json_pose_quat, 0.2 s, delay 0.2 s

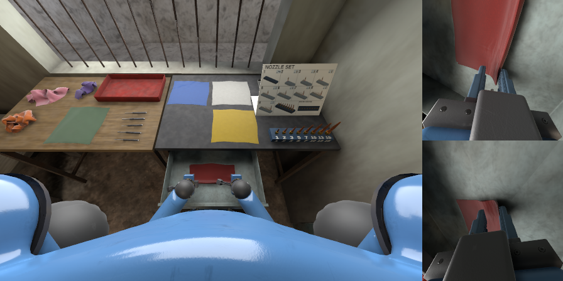R 329 -126 742, 42 0 -91, -91 0 -42, 27. L 329 111 741, 42 0 -91, -91 -1 -42, 27. Base. Head 0 58. Camera 99 0 1547, 53 0 -85, 0 -100 0
{"right": {"position": [0.329, -0.126, 0.742], "rotation": [0.152, -0.691, 0.690, -0.153], "gripper": 0.027}, "left": {"position": [0.329, 0.111, 0.741], "rotation": [0.152, -0.694, 0.688, -0.152], "gripper": 0.027}, "base": [0.000, 0.000, 0.000], "head": [0.000, 1.012]}

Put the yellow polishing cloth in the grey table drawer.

{"right": {"position": [0.326, -0.126, 0.792], "rotation": [0.154, -0.689, 0.691, -0.155], "gripper": 0.050}, "left": {"position": [0.326, 0.111, 0.793], "rotation": [0.154, -0.690, 0.690, -0.156], "gripper": 0.050}}
